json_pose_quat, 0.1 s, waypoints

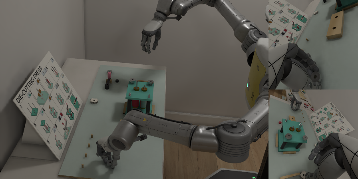R 596 -204 231, 0 0 -100, 63 77 0, 30, tips 15 28 134, 25 74 135, 6 74 135, -11 44 71. L 703 408 25, 0 0 -100, -64 77 0, 23, tips 15 -29 135, 26 -69 136, 7 -68 136, -11 -43 71. Base. Camera 562 1414 958, 6 -86 -51, -99 -10 5
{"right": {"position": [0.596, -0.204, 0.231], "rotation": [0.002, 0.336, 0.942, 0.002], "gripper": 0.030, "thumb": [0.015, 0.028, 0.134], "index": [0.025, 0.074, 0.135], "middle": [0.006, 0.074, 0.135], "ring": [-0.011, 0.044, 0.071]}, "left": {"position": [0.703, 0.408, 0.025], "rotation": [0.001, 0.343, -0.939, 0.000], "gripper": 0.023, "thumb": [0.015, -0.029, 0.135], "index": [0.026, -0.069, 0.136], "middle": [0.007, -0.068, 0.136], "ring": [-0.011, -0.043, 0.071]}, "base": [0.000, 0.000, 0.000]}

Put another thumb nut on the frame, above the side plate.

{"right": {"thumb": [0.015, 0.027, 0.134], "ring": [-0.011, 0.044, 0.070]}, "left": {"position": [0.702, 0.408, 0.025], "rotation": [0.001, 0.342, -0.940, -0.001], "gripper": 0.007, "thumb": [0.016, -0.039, 0.132], "index": [0.026, -0.068, 0.135], "middle": [0.007, -0.065, 0.134], "ring": [-0.011, -0.043, 0.070]}, "base": [0.000, 0.000, -0.001]}
